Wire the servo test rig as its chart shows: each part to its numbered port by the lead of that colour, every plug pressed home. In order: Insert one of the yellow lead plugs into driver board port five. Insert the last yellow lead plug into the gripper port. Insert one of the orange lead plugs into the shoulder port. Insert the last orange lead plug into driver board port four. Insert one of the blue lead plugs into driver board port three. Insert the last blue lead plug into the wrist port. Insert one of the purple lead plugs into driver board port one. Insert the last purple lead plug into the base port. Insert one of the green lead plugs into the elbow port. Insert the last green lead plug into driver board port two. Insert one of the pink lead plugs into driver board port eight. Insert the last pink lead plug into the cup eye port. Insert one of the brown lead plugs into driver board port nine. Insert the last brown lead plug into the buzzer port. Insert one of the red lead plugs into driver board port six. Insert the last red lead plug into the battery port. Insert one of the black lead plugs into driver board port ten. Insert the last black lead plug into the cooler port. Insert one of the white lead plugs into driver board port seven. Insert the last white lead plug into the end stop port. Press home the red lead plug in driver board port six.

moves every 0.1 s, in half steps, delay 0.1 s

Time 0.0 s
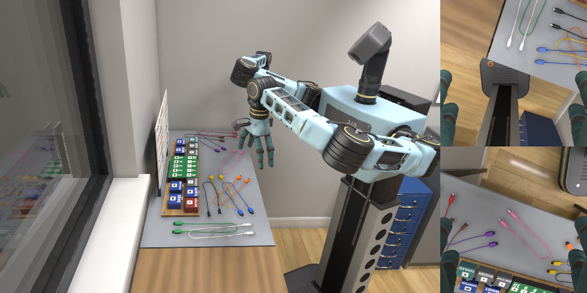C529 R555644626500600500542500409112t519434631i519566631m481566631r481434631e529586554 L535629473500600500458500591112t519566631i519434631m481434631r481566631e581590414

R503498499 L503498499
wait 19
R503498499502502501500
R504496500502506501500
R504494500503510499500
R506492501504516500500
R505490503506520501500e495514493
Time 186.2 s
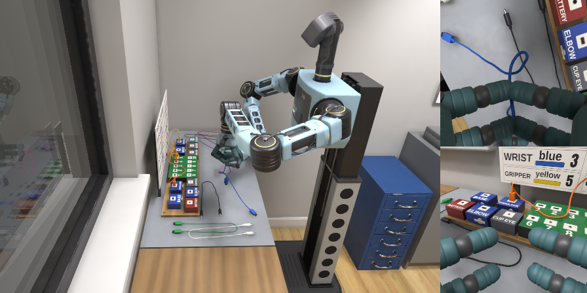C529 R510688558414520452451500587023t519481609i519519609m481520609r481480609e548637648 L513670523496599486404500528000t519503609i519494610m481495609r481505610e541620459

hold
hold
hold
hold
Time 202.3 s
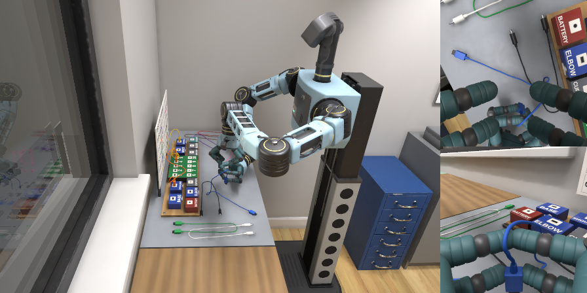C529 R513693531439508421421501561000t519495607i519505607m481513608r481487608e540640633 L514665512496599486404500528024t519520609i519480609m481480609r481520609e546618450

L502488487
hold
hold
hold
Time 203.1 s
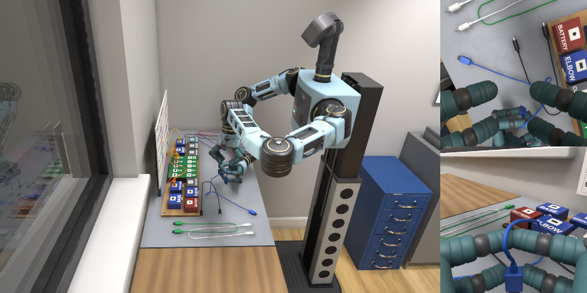C529 R513693531439508421421501561000t519495607i519505607m481513608r481487608e540640633 L514663509496599486404500528024t519520609i519480609m481480609r481520609e548616448

hold
R499480502 L502504479498512499500i500501500m500501500r500499500
R491460509 L499510453499524497500t500497499i500504498m500504498r500496498
R465436525503506495500e491446538 L497518423499538497500t500499500i500501500m500501500r500499500
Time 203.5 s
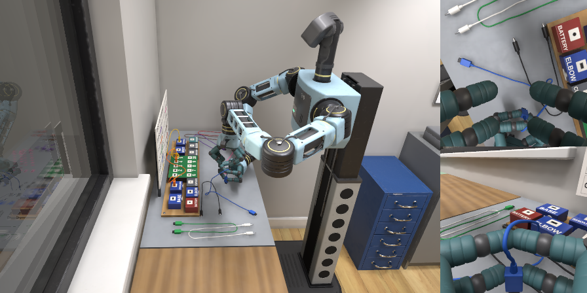C529 R512690531439508421421501561000t519495607i519505607m481513608r481487608e540638635 L514664506496599485406501534023t519519609i519481609m481481609r481519609e550616446

R439424544507512490500e492426549 L497524405499550497500t500497499i500505498m500505498r500495498
R414428558510520485500 L497526396497556496500t500500501i500500501m500500501r500500501
R401440567510528485500 L498526394498558495500
R394456573509536486500 L499526397500556496500
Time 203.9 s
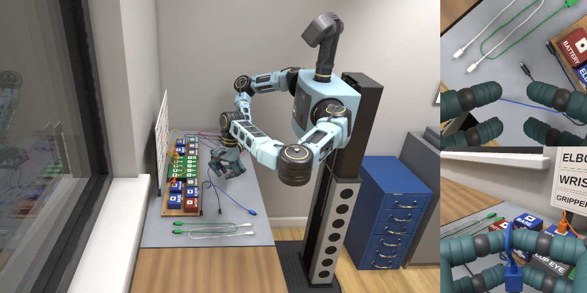C529 R501679539434516427426503567000t519495607i519505607m481513608r481487608e539628641 L513668491494599487419503558019t519518609i519483608m481483608r481517608e559616437

R389468573508546493500 L498526399501556498500
R387480572508554497500 L499526402501554498500
R386488569505562503500 L499526402501554498500
R385502568503566508500e474514452 L500524404503554499500
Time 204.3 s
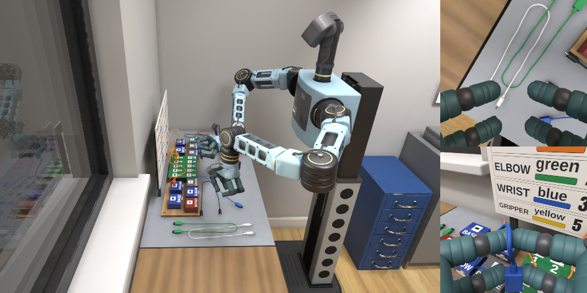C529 R480674552417523448448503585000t519495607i519505607m481513608r481487608e539621645 L512673473492599490443504582020t519518609i519482609m481482609r481518609e572614428

R386518565500568513500 L501524407504554502500
R395546556499562515500 L500522413504554502500
R412570544499552515500 L501520420504552502500
R440578528499532511500 L502516436501546503500
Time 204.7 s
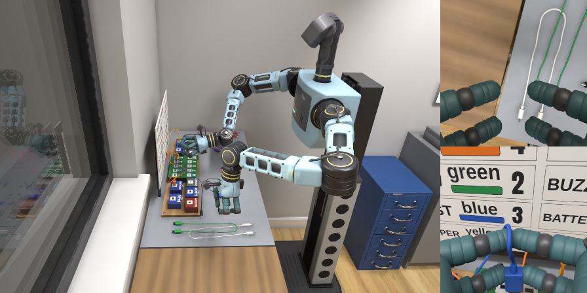C529 R459678564403516483483500599000t519495607i519505607m481513608r481487608e534626635 L512678456490599496474502596020t519518609i519482609m481482609r481518609e584613424

R466572515499516506500 L502510454501536503500
R488546507 L502504477
R500524504500502500500
L502498501500502500500
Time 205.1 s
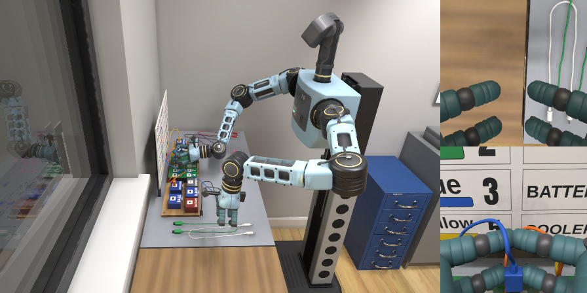C529 R452689567401512493493500600000t519495607i519505607m481513608r481487608e534635625 L512680448488599499493500600020t519518609i519482609m481482609r481518609e589612422

L502498501
Rt500507494i500489490m500485488r500516488
Rt500504497i500493494m500489493r500512492
Rt500501499i500498497m500493496r500507496
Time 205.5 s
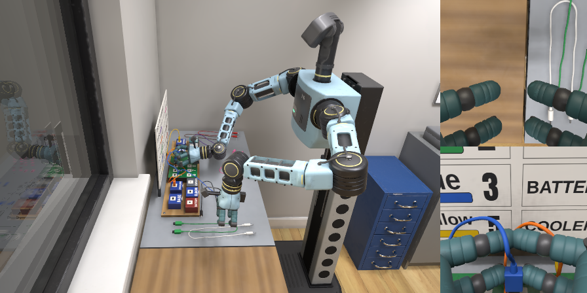C529 R453690567401513494494500600000t519495607i519505607m481513608r481487608e534636624 L512680448488599499494500600020t519518609i519482609m481482609r481518609e589612422

Rt500497501i500503501m500498499r500503499
Rt500497501i500503501m500498499r500502499 L502498505
R503498504
Rt500501499i500498498m500494496r500506496 L502498505
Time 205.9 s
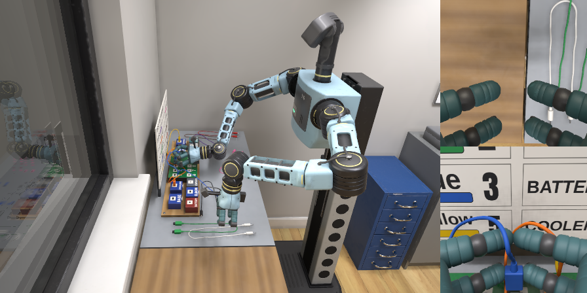C529 R453690567401513494494500600000t519492608i519508608m481514609r481486610e534636624 L512680448488599499494500600020t519518609i519482609m481482609r481518609e589612422

Rt500507495i500490492m500486490r500514490
Rt500511490i500484485m500480483r500520482
Rt500509493i500487489m500482485r500518485
Rt500505496i500493494m500486489r500514489
R501502503t500501499i500497498m500491494r500510493
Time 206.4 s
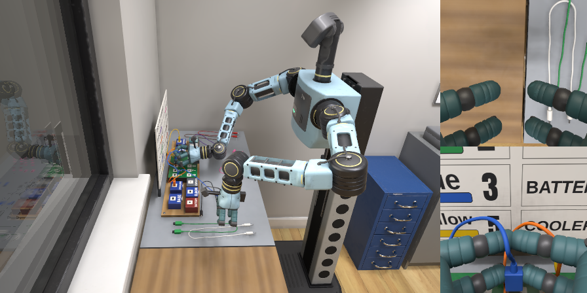C529 R453690567401513494494500600000t519495606i519505605m481513608r481487609e534636625 L512680449488599499494500600020t519518609i519482609m481482609r481518609e589612422

R500508504t500498501i500502501m500495497r500505497
R500514504t500496503i500505503m500498499r500502499
R501516503t500497502
R501514503t500500499i500500499m500494496r500506496
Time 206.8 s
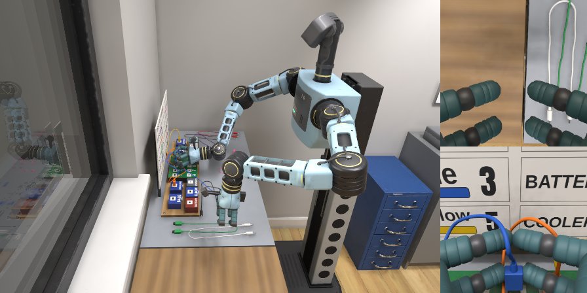C529 R452692567401513494493500600000t519492608i519508607m481514609r481486609e535636624 L512680449488599499494500600020t519518609i519482609m481482609r481518609e589612422

R501514503t500507494i500490492m500486490r500514489
R499514502t500512490i500484485m500481484r500520482
hold
Rt500505496i500492493m500485489r500516488
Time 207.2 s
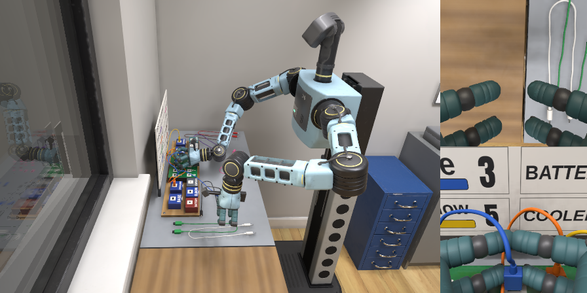C529 R452693567401513494494500600000t519495605i519505604m481512607r481488608e535638623 L512680449488599499494500600020t519518609i519482609m481482609r481518609e589612422

Rt500502499i500496497m500490494r500510493
Rt500499501i500501501m500495498r500505498
Rt500496503i500505503m500499500r500501500
R502506501t500496503i500505503m500499501r500501500
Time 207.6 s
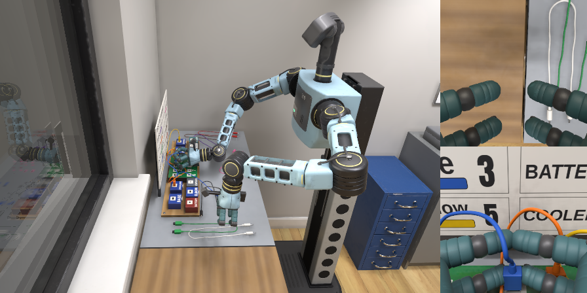C529 R452693567401513494494500600000t519493606i519506605m481512607r481488608e535638623 L512680449488599499494500600020t519518609i519482609m481482609r481518609e589612422

R501508503t500497502
R501512503t500504497i500495496m500491495r500509494 L501498503
R501510503t500510492i500486489m500484488r500516487
R501512503t500512490i500483485m500481484r500519483
